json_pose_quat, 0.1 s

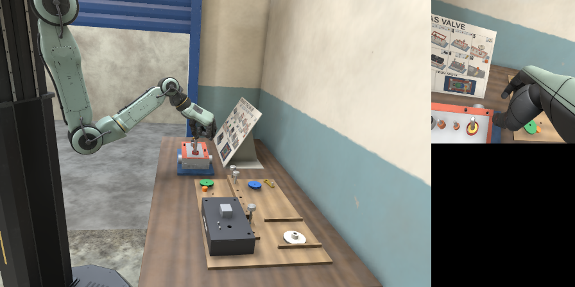R 448 353 971, -1 34 -94, 100 6 1, 24, tips 20 26 149, 20 86 150, 8 53 89, -13 49 80. Base. Camera 748 -782 1343, -20 92 -32, 97 23 7
{"arm": {"position": [0.448, 0.353, 0.971], "rotation": [0.121, -0.674, -0.718, -0.122], "gripper": 0.024, "thumb": [0.020, 0.026, 0.149], "index": [0.020, 0.086, 0.150], "middle": [0.008, 0.053, 0.089], "ring": [-0.013, 0.049, 0.080]}, "base": [0.000, 0.000, 0.000]}

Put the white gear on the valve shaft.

{"arm": {"position": [0.493, 0.310, 0.964], "rotation": [0.113, -0.673, -0.722, -0.117], "thumb": [0.019, 0.026, 0.149], "middle": [0.008, 0.053, 0.090], "ring": [-0.013, 0.049, 0.079]}}
